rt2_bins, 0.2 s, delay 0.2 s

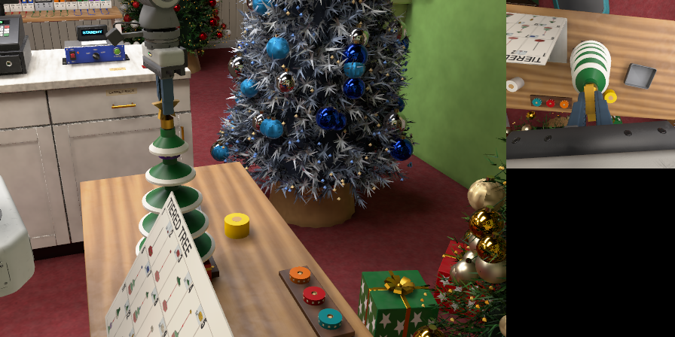R 471 14 1114, 0 0 -100, 8 100 0, 11. Camera 83 -911 1429, 49 77 -41, 84 -54 0

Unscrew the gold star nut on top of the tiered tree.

0 128 128 128 128 128 212 255
